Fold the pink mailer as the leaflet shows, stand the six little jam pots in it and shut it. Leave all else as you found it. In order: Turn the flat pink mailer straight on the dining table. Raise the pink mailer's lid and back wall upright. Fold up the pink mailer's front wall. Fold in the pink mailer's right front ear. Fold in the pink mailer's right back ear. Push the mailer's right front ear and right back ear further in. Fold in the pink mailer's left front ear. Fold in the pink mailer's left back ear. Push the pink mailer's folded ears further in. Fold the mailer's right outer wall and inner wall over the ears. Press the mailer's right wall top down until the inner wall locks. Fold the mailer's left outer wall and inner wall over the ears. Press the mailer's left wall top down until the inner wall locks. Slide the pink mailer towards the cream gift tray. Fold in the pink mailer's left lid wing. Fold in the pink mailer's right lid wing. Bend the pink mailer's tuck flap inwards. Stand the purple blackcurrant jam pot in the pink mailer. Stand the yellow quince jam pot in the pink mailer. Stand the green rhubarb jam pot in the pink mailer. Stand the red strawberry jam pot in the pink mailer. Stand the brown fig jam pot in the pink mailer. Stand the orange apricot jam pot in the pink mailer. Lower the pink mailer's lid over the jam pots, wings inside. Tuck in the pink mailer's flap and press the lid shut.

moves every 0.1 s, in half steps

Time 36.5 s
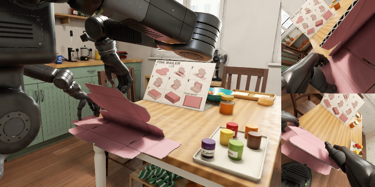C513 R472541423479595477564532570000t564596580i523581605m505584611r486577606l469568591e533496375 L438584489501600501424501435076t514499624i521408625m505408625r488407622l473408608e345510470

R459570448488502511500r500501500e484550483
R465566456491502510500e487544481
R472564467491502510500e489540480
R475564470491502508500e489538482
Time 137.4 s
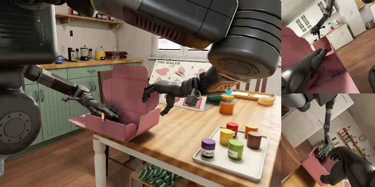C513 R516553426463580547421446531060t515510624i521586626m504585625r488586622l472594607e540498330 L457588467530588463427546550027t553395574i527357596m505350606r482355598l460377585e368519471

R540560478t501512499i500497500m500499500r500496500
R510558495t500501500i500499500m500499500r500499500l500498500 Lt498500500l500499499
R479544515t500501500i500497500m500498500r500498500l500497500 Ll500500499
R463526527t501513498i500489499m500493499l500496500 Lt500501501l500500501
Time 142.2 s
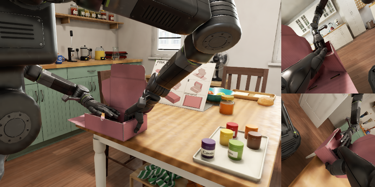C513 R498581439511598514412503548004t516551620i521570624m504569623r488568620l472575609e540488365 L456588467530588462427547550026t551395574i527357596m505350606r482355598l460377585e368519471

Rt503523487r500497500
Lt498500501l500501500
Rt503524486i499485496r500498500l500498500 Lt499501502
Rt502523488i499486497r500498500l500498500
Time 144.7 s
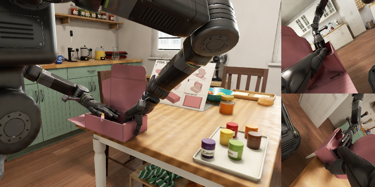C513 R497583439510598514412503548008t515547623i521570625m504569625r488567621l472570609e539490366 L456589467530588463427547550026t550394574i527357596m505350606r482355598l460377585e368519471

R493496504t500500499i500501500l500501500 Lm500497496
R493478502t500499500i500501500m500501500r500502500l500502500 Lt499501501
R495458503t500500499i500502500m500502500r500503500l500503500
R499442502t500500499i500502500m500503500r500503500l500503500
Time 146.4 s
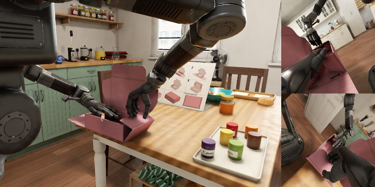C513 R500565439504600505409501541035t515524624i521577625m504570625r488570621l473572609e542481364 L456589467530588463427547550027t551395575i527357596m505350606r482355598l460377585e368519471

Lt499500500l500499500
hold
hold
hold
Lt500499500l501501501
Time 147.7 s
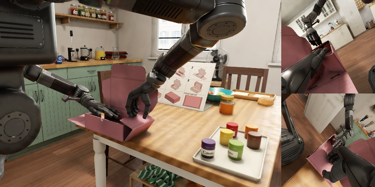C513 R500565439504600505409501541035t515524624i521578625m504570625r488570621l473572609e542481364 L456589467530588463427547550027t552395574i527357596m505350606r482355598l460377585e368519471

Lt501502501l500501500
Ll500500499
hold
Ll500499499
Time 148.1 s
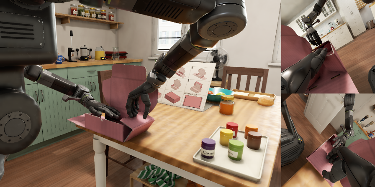C513 R500565439504600505409501541035t515524624i521578625m504570625r488570621l473572609e542481364 L457589467530588462427546550028t552396574i527357596m505350606r482355598l460378584e368519471

Lt503502501l500498498
Lt502501501
Lt503501501
Lt502500501l500501502
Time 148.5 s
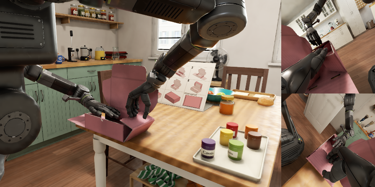C513 R500565439504600505409501541035t515524624i521578625m504570625r488570621l473572609e542481364 L457589467530588462427546550028t553396575i527357596m505350606r482355598l460376583e368519471

Lt501500500l501502503
Lt498499500l500501502
Lt498500500l500501501
Lt498500500
hold
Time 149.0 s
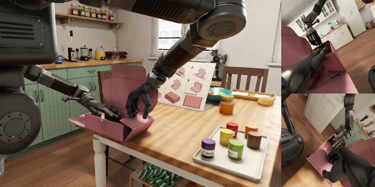C513 R500565439504600505409501541035t515524624i521578625m504570625r488570621l473572609e542481364 L456589467530588463427547550026t551395574i527357596m505350606r482355598l460378586e368519471

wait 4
Lt501501501
Ll500499500
hold
hold
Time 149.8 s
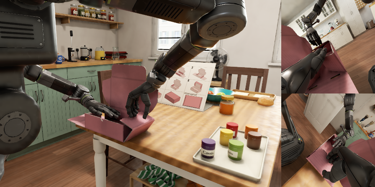C513 R500565439504600505409501541035t515524624i521578625m504570625r488570621l473572609e542481364 L457589467530588463427546550026t549395574i527357596m505350606r482355598l460377585e368519471

Lt501501501l500499499
Ll500500499
Ll500501500
Lt502501501l500499499
Ll500500501
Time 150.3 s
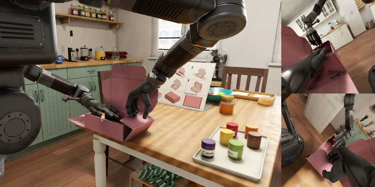C513 R500565439504600505409501541035t515524624i521578625m504570625r488570621l473572609e542481364 L457589467530588463427546550027t550395574i527357596m505350606r482355598l460376584e368519471

Lm500501500l500501501
Lm500497496l500501500
Ll500501500
hold
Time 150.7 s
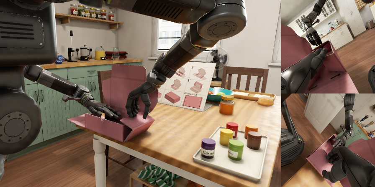C513 R500565439504600505409501541035t515524624i521578625m504570625r488570621l473572609e542481364 L457589467530588463427546550027t550395574i527357596m505350607r482355598l461379588e368519471

hold
Ll500498497
Ll500498496
Ll499497496
Ll499497495
Ll499497494
Ll499496493
Ll499496493
Ll499496492
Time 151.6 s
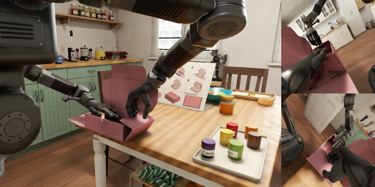C513 R500565439504600505409501541035t515524624i521578625m504570625r488570621l473572609e542481364 L457589467530588463427546550027t550395574i527357596m505350606r482355598l460376584e368519471

Ll499496492
Ll499496492
Ll499497493
Ll499497493
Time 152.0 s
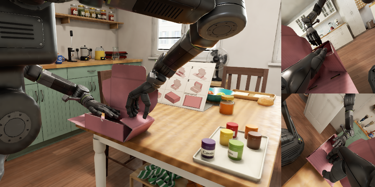C513 R500565439504600505409501541035t515524624i521578625m504570625r488570621l473572609e542481364 L457589467530588463427546550027t550395574i527357596m505350606r482355598l459373580e368519471

Ll499497493
Ll499497493
Ri499500500 Ll499498494
Ll500499495
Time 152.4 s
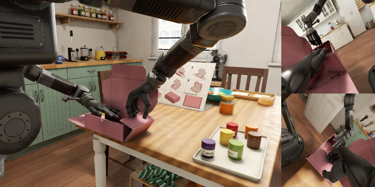C513 R500565439504600505409501541035t515524624i521578625m504570625r488570621l473572609e542481364 L457589467530588463427546550027t550395574i527357596m505350606r482355598l458371576e368519471

Ri499500501 Ll500499496
Ri500500501 Ll500499496
Ll500502501
Ll500503503
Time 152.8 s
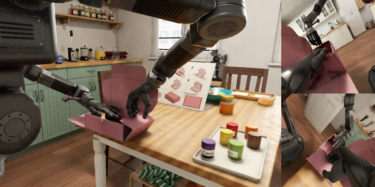C513 R500565439504600505409501541035t515524624i520578626m504570625r488570621l473572609e542481364 L457589467530588462427546550027t550395574i527357596m505350606r482355598l459371574e368519471

R502500494505502504500t500493500i501508499m500507500r500507500l500507500 Ll501503504
R505506485519506508500t500491500i501512499m500509500r500509500l500509500 Ll501502504
R509510476530510513500i501511499 Ll501502504
R510512474532510518500i500507499 Ll500502504
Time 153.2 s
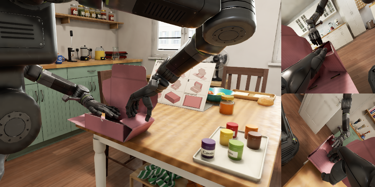C513 R501566437498598517411491544053t515516624i521589625m504578625r487579621l473580609e543484356 L457589467530588462427546550027t550395574i527357596m505350606r482355598l460374579e368519471

R513512479531506522500i500502500 Ll500501503
R513516485528500527500i500498500 Ll500501503
R513518491527494529500i500496500 Ll501501503
R512518493524492532500i500496500
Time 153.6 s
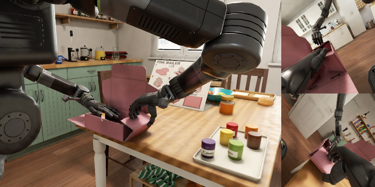C513 R503569435481592535414467540054t515515624i521588625m504579625r487579621l473581609e541497343 L457589467530588462427546550027t550395574i527357596m505350606r482355598l460376583e368519471

R509518496524492532500 Ll500501502
R504516499524494532500i500498501 Ll500502502
R497514503525494530500 Ll500502503
R491512508523494528500 Ll500502503
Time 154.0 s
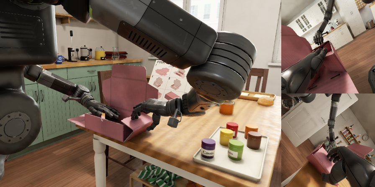C513 R503571435461579548422444529052t515515624i521586626m504579625r487579621l473581609e536508341 L457589467530588463427546550027t550395574i527357596m505350606r482355598l460377585e368519471

R483508514515496519500
R473500521i500501500
R465492525495500494500
R464490525487504481500i500499499
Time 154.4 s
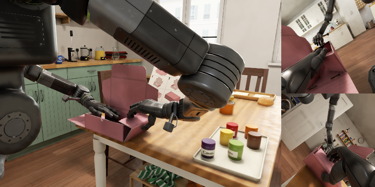C513 R498572439458576549424441527053t515514624i521586626m504579625r487579621l473581609e533513345 L457589467530588463427546550027t550395574i527357596m505350606r482355598l460378587e368519471

R467488521479506473500i500497499
R470492518475508470500i500496500
R473496515476506468500i500494500
R478500512476506468500t501508500i500496500m500498500r500497500l500497500 Ll501500499
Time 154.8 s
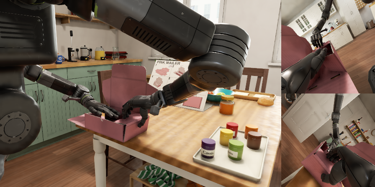C513 R493571442477590538416462538052t514513624i521581625m504578625r487579621l473581609e537504349 L457589467530588463427546550027t550395574i527357596m505350606r482355598l460379587e368519471

R481504509476506468500t501511499i500496500m500497500
R484508506476508468500t501508499i500499500m500499500 Ll500499498
R489516503477508470500t501507499i500497500m500497500r500496500l500497500 Ll500499500
R491526502477508470500i500497500l500496500e494418592 Ll500500501
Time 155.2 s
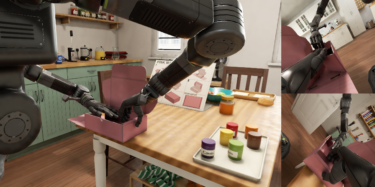C513 R492574443498597524412487546043t514519624i521578625m504575625r488574621l473576609e540491361 L457589467530588463427546550027t551395574i527357596m505350606r482355598l461377585e368519471

R494530500482506476500t502506500i500497500m500497500r500497500 Ll500500499
R498520501490502485500t501507500i500497500m500498500r500498500 Ll500501500
Rt500505500i500498500r500498500l500499500 Ll499499498
Rt500503500i500499500l500498500 Ll499500500
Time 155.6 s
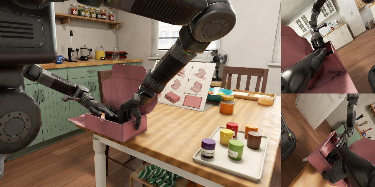C513 R492577443507598517413498548039t515521624i521576625m504573625r488571621l473574609e539482371 L456589467530588462427547550027t551395574i527357596m505350606r482355598l460378585e368519471

Rt500502500i500501500
Rt500501500
Rt500503500i500499500
R501504498498500499500t500514497i500493499m500497499
R506508495t501517496i500492499 Lm500501500
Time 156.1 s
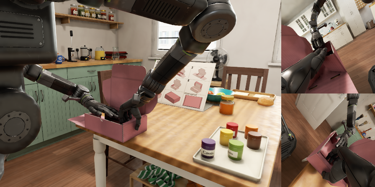C513 R492578443507598517413498548037t515521624i521575625m504572625r488571621l473572609e538482372 L456589467530588462427547550027t551395574i527357596m505350606r482355598l460378586e368519471

R508510494499502498500t501518496i500491499m500495499r500498500l500498500 Lm500497496l501500500
R508510494499502498500t501517496i500492498m500495499r500497500
R506510495497502497500t501515497i500492499m500495500r500497500l500497500
R507512496497500497500t502514497i500491499m500496500r500497500l500497500 Ll500500501
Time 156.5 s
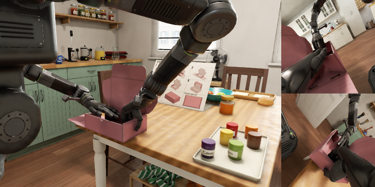C513 R494579441509598516413500550020t514533622i521568624m504566624r488568621l473570609e539482372 L457589467530588463427547550027t551395574i527357596m505350607r482355598l461378586e368519471

R507512496497500497500t502513497i499491499m500496500r500497500l500496500
R507512496t502514496i499491498m500495499r500496500l500496500 Ll500499499
R505508497t501513496i500492498m500495499r500495500l500496500 Ll499499498
Rt501513495i500492497m500495499r500496500l500496500
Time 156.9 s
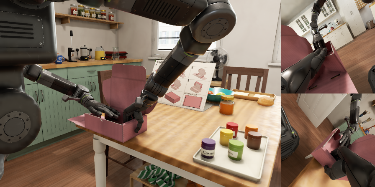C513 R496581441510598514413502550005t516540621i521561623m504560623r488564621l473565609e538482372 L457589467530588463427547550027t551395574i527357596m505350606r482355598l460377585e368519471

Rt501513495i500491497m500496499r500497500
Rt501514495i500490497m500495499r500498500l499498500
R501502496t501515494r500498500l499498500 Ll500500501
R504502495t501517493i499488496m501494498r500498500l500498500
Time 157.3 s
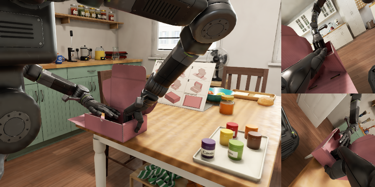C513 R496581440510598514413502550004t516541621i521561624m504559624r488560621l472562609e539482371 L456589467530588462427547550027t551395574i527357596m505350606r482355598l460376584e368519471

R504502495t501518492i499487495m501493497r500498500l500498500
R504500495t501519492i499486495m501492497 Ll501502502
Rt501519491i499485494m500491496r500499500l500499500 Ll501502503
Rt501520491i499484494m500490496r500499500l500499500 Ll501501501
Rt502521490i500482493m500489495r500498500 Ll500499499
Ll499497496
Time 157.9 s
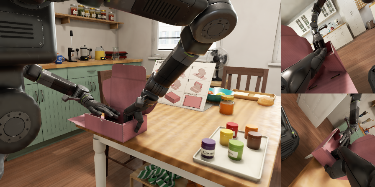C513 R496581440510598514413502549003t515542621i521561624m504559624r487558622l472560609e539482371 L456589467530588463427547550027t551395574i527357596m505350606r482355598l461377586e368519471

Rt502523489i500481493m501488495r501495498l500499500 Ll499499498
L497498495l499499499
L497480495
L498462493501496498500
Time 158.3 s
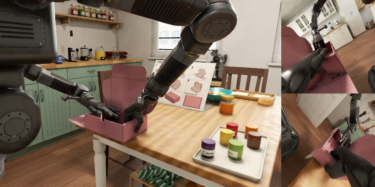C513 R496581440510598514413502550003t516541622i523560624m504558624r488557621l473559609e539482371 L456587467530588463427546550027t551395575i527357596m505350606r482355598l459376584e367518471

L499448489501490496500t502500501l501501501e455476512
L495444480502482494500t504500500e436472506
L492442471502472492500
Rt501524488i497483493m500488494 L492440462503464490500t502500499
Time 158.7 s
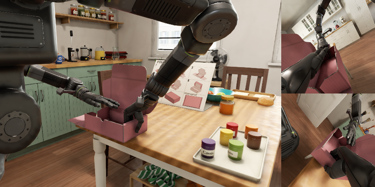C513 R496581440510598514413502550003t516541622i523560624m504558624r488557621l473559609e539482371 L456576463538587469422548540028t555396575i527357596m505350606r482355598l460377585e356513472

L491442460503460490500t501500500
L493444460503460490500
L494448465503464490500t501500500
L496458472503472490500
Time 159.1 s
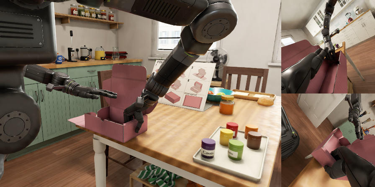C513 R496581440510598514413502549003t515541622i520560624m503558624r488557621l473559609e539482371 L455566457550585482417553521028t557396574i527357596m505350606r482355598l460377585e342509469

L499476483
hold
Rt501524489m502488493 L501498498500500500500t498499500
hold
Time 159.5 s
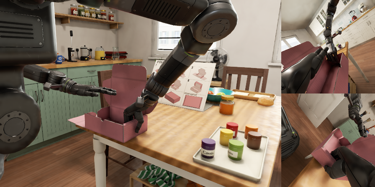C513 R496581440510598514413502549003t515541622i520560624m505558624r488556621l473559609e539482371 L455564456552584484418554517028t556396574i527357596m505350606r482355598l460377585e339508468

hold
Lt501500500i500500501
Lt502503502i497505506m500504503r500501501
Lt501513509i491533526m499539519r501520516l500507506
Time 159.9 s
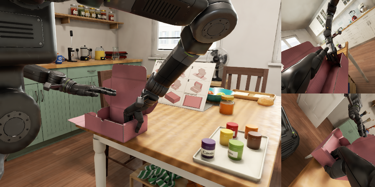C513 R496581440510598514413502549003t515541622i520560624m505558624r488556621l473559609e539482371 L454564456552584484418554517026t558399576i525360601m504355611r482357599l460377585e339508468

Lt493526513i490565531m500586506r504565521l504535519
Lt479537510i494580519m502593468r507595489l513572506
Rt501523489m499487493 Lt464541498i500560503m502558448r506577455l515573472
Lt467542497i501527497r504535454l508544459
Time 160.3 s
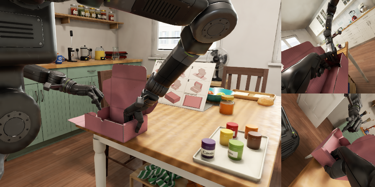C513 R496581440510598514413502549003t515541622i520560624m504558624r488556621l473559609e539482371 L454564456552584484418554517000t554412589i516440627m506455582r490459582l473459579e339508468

Lt468541495i500509498l506510470
Lt471540492i500506499m500500496r501501493
L503498497500498500500t471542490i501507499r500499495l501500496
L515494484501488498500t472540492i501507499r500499496l501500498
